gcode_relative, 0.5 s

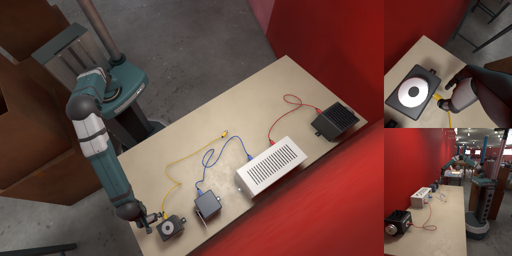R 614 -288 889, 34 50 -80, -32 -74 -60, 17, tips 15 25 124, 15 69 126, 6 43 74. Base. Camera 825 -164 1844, -34 28 -90, 78 62 -10

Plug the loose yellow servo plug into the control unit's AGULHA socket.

G91 G1 X-0.5 Y23.0 Z19.5 A-0.7 B-0.7 C3.4 S16.7
